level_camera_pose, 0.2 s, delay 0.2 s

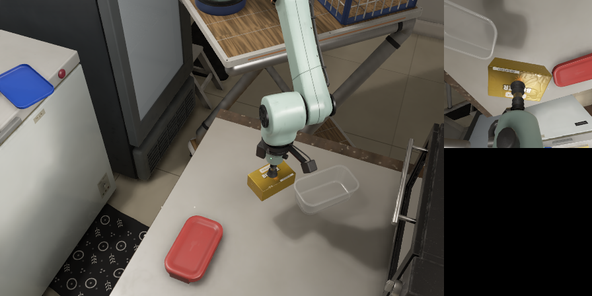R 117 878 681, -2 100 -2, -53 -2 -85, 0. Camera 1021, 0 76 66, 100 0 0
R529719420498600498447498415000

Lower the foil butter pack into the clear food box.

R553720425498600499437498423000
